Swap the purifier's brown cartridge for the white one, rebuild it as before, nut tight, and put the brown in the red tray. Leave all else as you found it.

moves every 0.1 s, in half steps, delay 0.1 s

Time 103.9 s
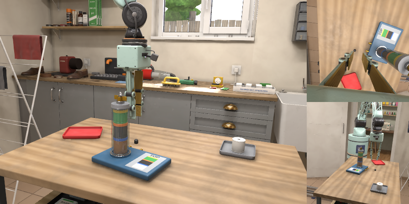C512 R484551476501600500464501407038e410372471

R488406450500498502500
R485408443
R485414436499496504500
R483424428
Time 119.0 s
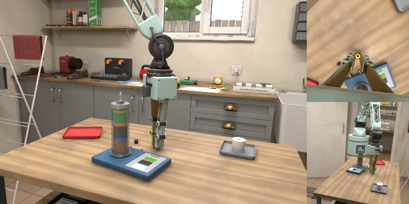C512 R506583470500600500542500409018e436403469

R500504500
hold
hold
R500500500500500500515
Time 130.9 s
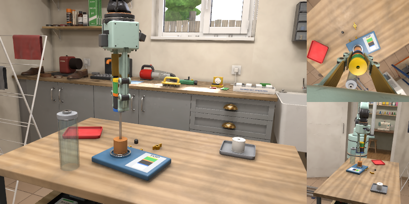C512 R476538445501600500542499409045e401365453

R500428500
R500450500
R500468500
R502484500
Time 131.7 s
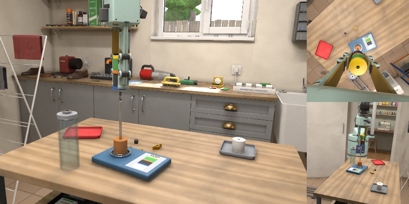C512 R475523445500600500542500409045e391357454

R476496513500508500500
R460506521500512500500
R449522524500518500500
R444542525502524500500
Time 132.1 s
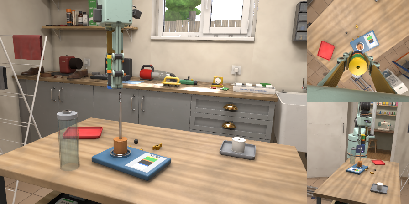C512 R469524448500600500535500407045e388355456

R444552525501528502500
R449560524501532502500
R452564525501534502500
R458566527500536500500
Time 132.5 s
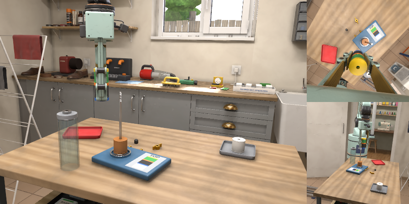C512 R458536453500600500514500401045e388355458

R464568528500536500500
R466570531501536502500
R470570530502536500500
R476572531502536500500
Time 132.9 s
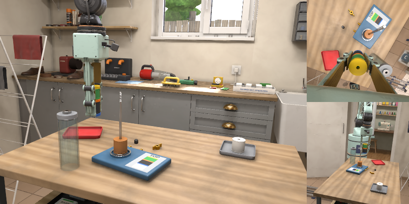C512 R450553460500600500483500401045e398362462

R478572532500536500500
R482574531500534500500
R484574531500530500500
R487570526502524500500
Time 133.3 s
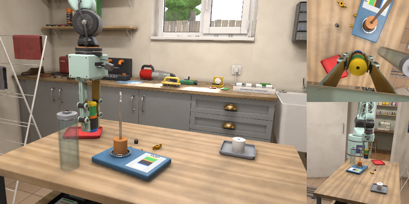C512 R445569467500600499459499409045e410372467

R493566521502520499500
R497552514502514499500
R498538508500510498500
R500526502
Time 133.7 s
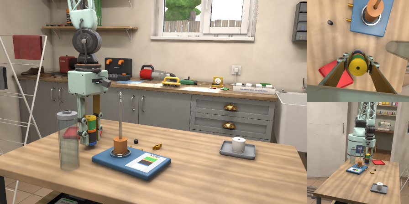C512 R444580470500600500449500414045e418380469

R500518500
R500510500
hold
hold
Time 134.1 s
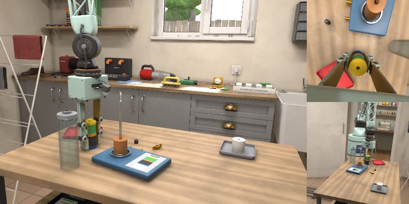C512 R444584470500600500448500414045e421383469

R500500500500500500514
hold
hold
hold
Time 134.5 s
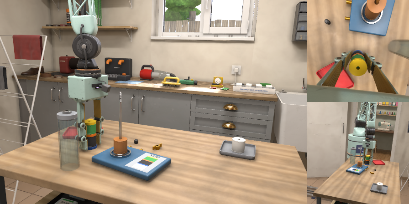C512 R444584470500600500448500414060e421383469

hold
hold
R511490490500500500516
R526474478
R544454464
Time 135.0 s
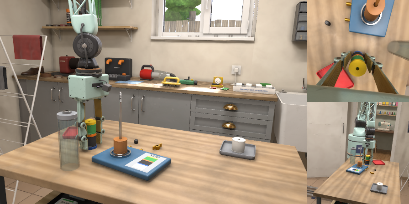C512 R446582469500600500448500414060e421383469

R557442454
R567440445
R573452440
R578474437
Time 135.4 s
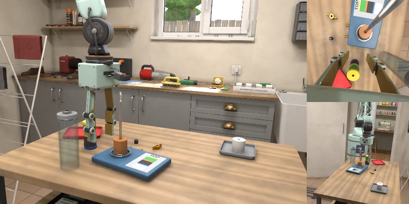C512 R460569457500600501448500414076e414376459

R575494438
R559506453
R539510466
R524508479
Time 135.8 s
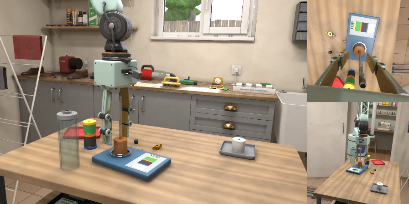C512 R472569447499600501448500414076e417380453

R516506487499500498464
R508504494
hold
R502502499
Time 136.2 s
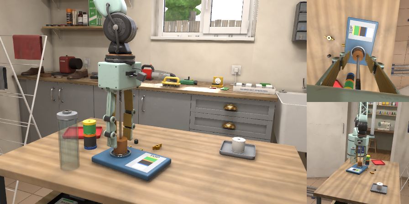C512 R475570445499600501448500414061e419382451

hold
hold
hold
R500500500498500500492
hold
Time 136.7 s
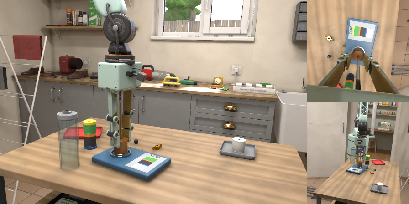C512 R476570445500600500448500414044e419382451

R500500500500500500500
hold
hold
R500500500500500500504
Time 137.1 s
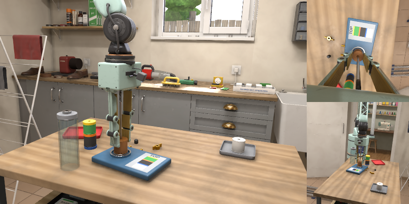C512 R476570445500600500449500414044e419382451

R500492500
R500476500
R500450500
R500424500
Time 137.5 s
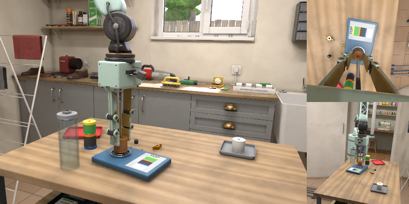C512 R475567445500600500449500414044e416378451

R500406500
R500394500
R500390500
R500388500
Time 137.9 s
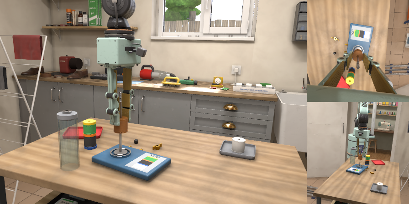C512 R476546445501600500449500414044e402366453

R500392500
R500398500
R500414500
R500440500
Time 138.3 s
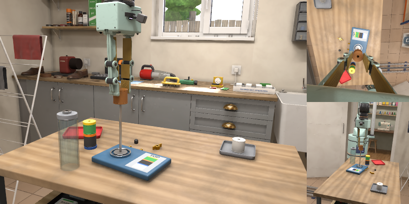C512 R475526445501600500449500414044e392358454

R502466500
R502488500
hold
hold
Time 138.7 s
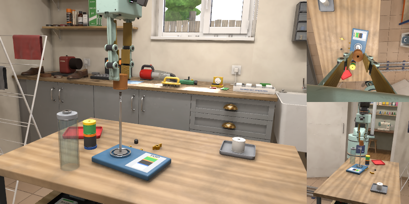C512 R475517445500600500449500414044e387355455

hold
R488496514
R476496531500498500500
R458504553498496500500
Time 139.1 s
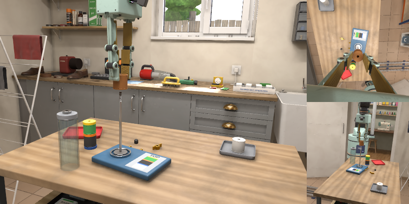C512 R474517447500600500449500414044e386353456

R446518569500494500500
R439532578501492502500
R442542576501490502500
R445552573503490503500
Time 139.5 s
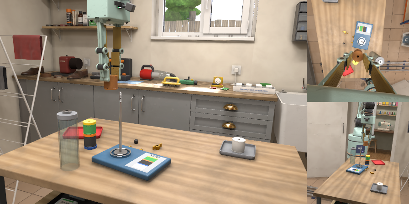C512 R463522461501600499453499412044e382351464

R445558571504490501500
R446562569504490501500
R448564567502490500500
R449568564501490502500
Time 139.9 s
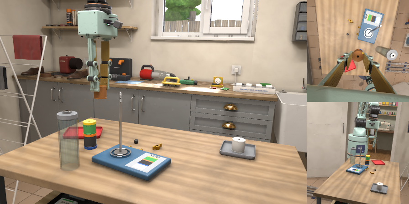C512 R451534476501600499460499409044e385353473

R450570562503490503500
R452574562504490501500
R454574561504490501500
R454576559502490500500
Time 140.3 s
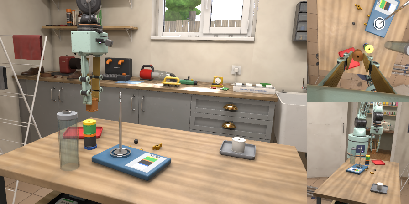C512 R442548488500600499466499406044e390357480

R455578555501492502500
R460578552504492501500
R464576545504494501500
R476562531502496500500
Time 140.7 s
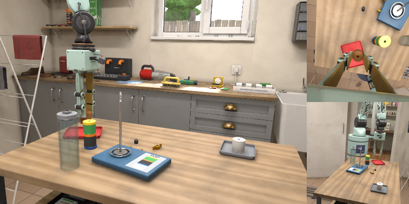C512 R432564500500600499472499404044e400367492

R487544517502498500500
R495528505502498500500
R500520500
R500512500
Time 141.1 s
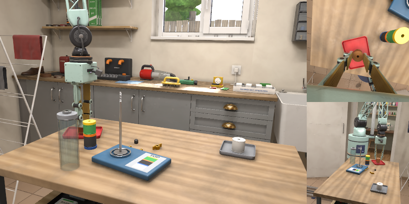C512 R429576504500600500474500403044e409375498

hold
hold
R500500500500500500514
hold
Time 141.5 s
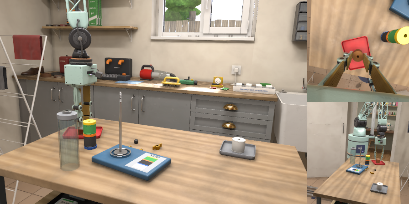C512 R429576505500600500474500403044e409376498

hold
hold
hold
hold
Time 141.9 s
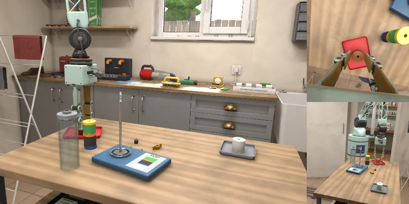C512 R429577505500600500474500403059e409376498

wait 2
R520498495500500500517
R546494491
R574490483499500498500
R594488478
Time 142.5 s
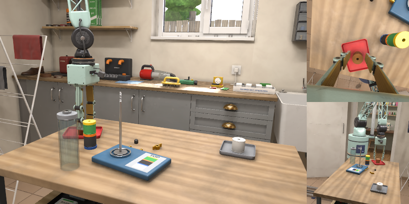C512 R435576503500600500474500403075e410376495

R607488475499498496500
R612490472
R612492472500498494500
R612494472498498493500
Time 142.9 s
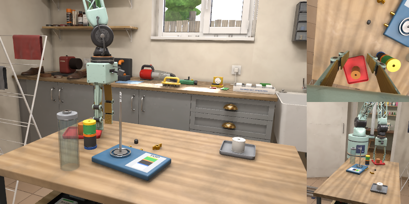C512 R457573498501600500475500403076e415379488

R612494472498496493500
R613494475498496491500
R612496472498498491500
R612498474498498491500
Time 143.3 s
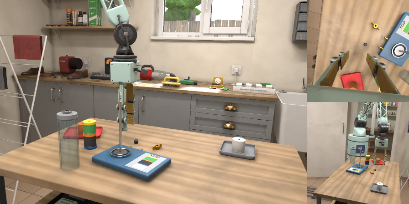C512 R479572493503600500477500403076e420384484

R612498474498498491500
R612498472499498489500
R614498473499498489500
R613498475499498489500
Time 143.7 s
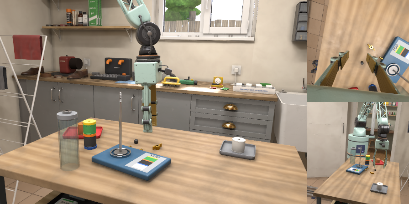C512 R505571487506600499479500402076e429394479

R613500475498496491500
R612500474498496491500
R613500475498498491500
R613500475499498489500
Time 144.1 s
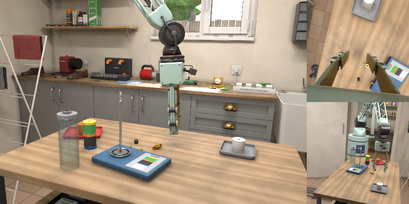C512 R526570482509600499481500402076e436403476

R614500473499498489500
R614498473499498489500
R613498475499498489500
R613498477
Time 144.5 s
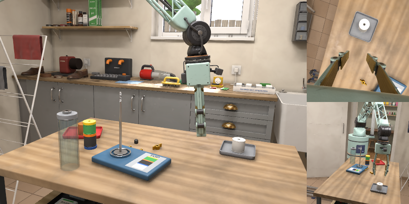C512 R553570475512599498483500402076e446422472

R611498476498498491500
R605498477498498491500
R581498481
R556498489
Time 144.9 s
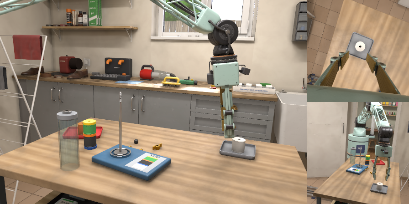C512 R575568470514599498484500401076e455442469

R530502497500500492500
R512502501
hold
hold
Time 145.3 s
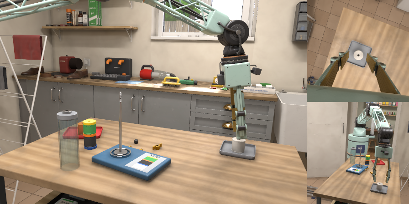C512 R581568469516599498484500401076e455445468

hold
hold
R499510498
R495522497
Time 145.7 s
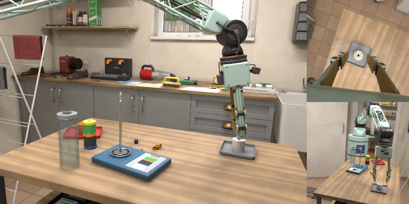C512 R580568469517598498484500401076e455444469

R495532497
R497532497
R500526498
R500518500500500500464
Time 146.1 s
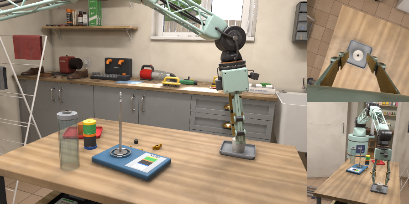C512 R580575469517598498484500401076e456447468

R500508500
R500504500
hold
hold
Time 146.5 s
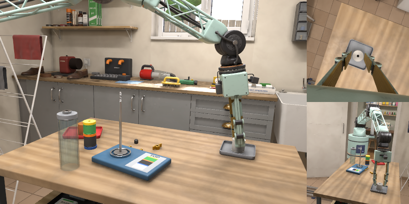C512 R580577468517598498484500401043e456448468

hold
hold
R500500500500500500494
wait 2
R498484500
R492468498500498500500
R470450495500494500500
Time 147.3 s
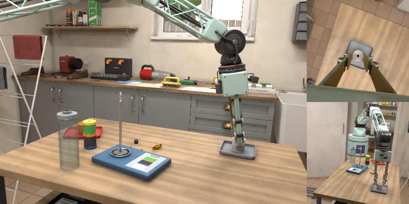C512 R579574468518598498485500401043e455445468

R445446488500490500500
R424440483500488502500
R410436480501484504500
R407440477500482506500
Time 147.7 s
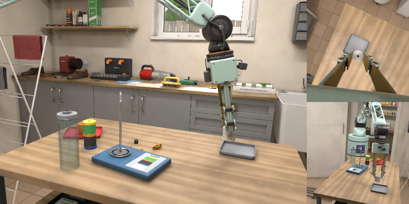C512 R565562465520598499494500400043e445419466

R405442476500480506500
R404442478500478506500
R402444478500478508500
R402444478500478508500
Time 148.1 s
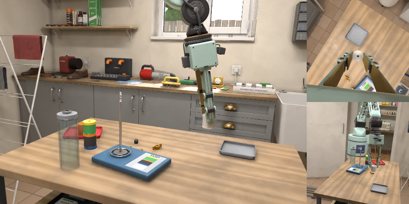C512 R544549461520598502509500400043e432397461

R404448478500478506500
R402448478499476506500
R402448478499476506500
R402448478500476506500
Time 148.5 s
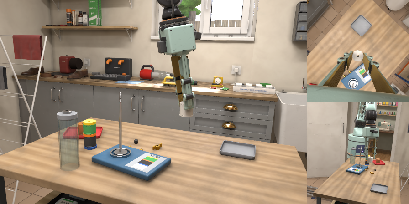C512 R523538456520598504526499404043e417379458

R403448476500478506500
R403450476500478506500
R402452478500478506500
R401454477500478506500
